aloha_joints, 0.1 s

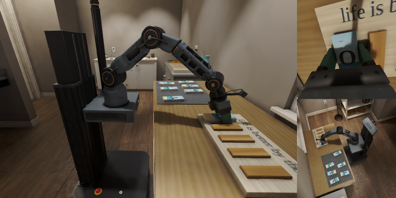R joints 19 44 84 14 32 149, 631 -168 843, 37 1 -93, 3 -100 0, 61. Torso joints 435. Base. Camera 298 -788 1183, -5 92 -38, 100 5 -1
[0.326, 0.770, 1.472, 0.244, 0.552, 2.602, 0.65, 0.435, 0.000, 0.000, 0.000]

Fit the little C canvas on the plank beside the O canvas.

[0.326, 0.763, 1.472, 0.242, 0.558, 2.605, 0.75, 0.435, 0.000, 0.000, -0.001]
